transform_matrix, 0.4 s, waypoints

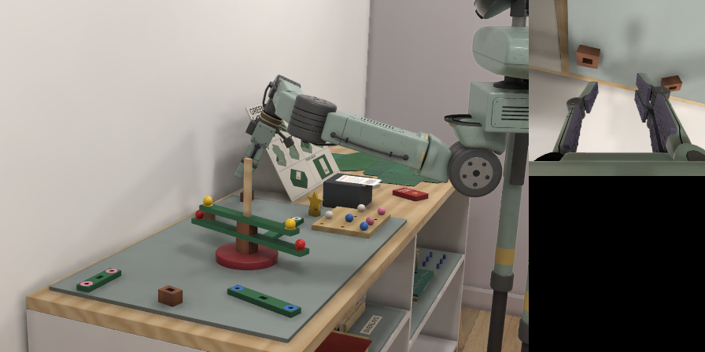R 757 -390 108, 41 0 -91, 1 100 1, 54. Base. Camera 542 1618 585, 8 -97 -24, -100 -9 2
matrix: -0.912 0.014 0.411 0.757 0.017 1.000 0.003 -0.390 -0.411 0.009 -0.912 0.108; gripper: 0.054
base: 0.000 0.000 0.000

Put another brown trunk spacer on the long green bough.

matrix: -0.842 0.243 0.481 0.751 0.212 0.970 -0.118 -0.440 -0.495 0.003 -0.869 0.084
